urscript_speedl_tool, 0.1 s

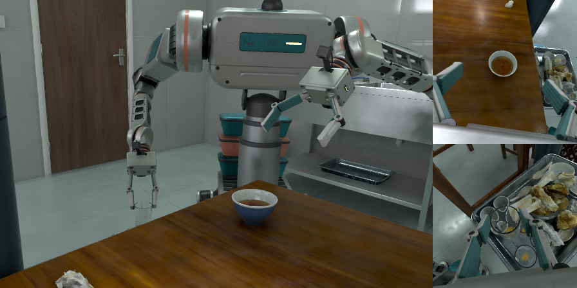R -218 480 1087, 18 64 -75, -97 -1 -24, 56. L 163 170 756, -58 68 -44, -61 0 79, 144. Camera 1093, 1 25 97, 100 -3 0

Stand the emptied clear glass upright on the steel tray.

speedl(in_tool([-0.004, 0.000, -0.002, 0.00, 0.00, 0.00]), a=5) # right
rq_move(173) # right
speedl(in_tool([-0.003, 0.000, -0.005, 0.00, 0.00, 0.00]), a=5) # left
rq_move(0) # left
